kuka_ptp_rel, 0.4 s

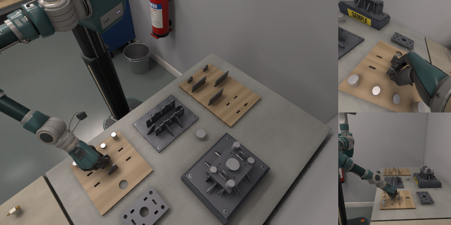R joints 85 106 -126 112 -138 9 -119, 359 -439 887, 14 26 -96, 96 -27 7, 1, tips 15 38 124, 24 54 125, 6 53 125, -10 40 64, -21 39 57. Torso joints 770. Base. Camera 730 -512 1641, -30 44 -84, 85 53 -2

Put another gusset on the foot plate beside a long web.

PTP_REL {A1 7.15, A2 2.16, A3 -0.66, A4 4.97, A5 -4.25, A6 10.76, A7 8.04}
GRIP(0.0)
SET_index({index_x -0.2, index_y -1.2, index_z -0.4})
SET_middle({middle_x 0.3, middle_y -1.0, middle_z -0.7})
SET_ring({ring_x 0.1, ring_y 0.0, ring_z -4.5})
SET_little({little_x 0.5, little_y 0.4, little_z -2.6})
